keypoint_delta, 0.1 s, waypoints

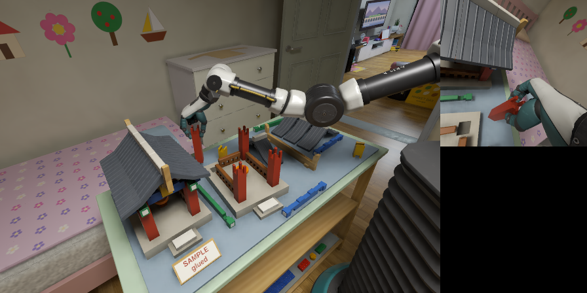R -117 385 675, 0 100 0, -100 0 3, 22, tips 15 26 124, 23 63 125, 6 64 125, -10 42 57, -22 41 52. Base. Camera 545, -4 55 84, 100 7 0

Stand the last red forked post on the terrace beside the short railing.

R508487492483501503513500498t502520493i499490496m499490497r501500500l501499501 B499500500
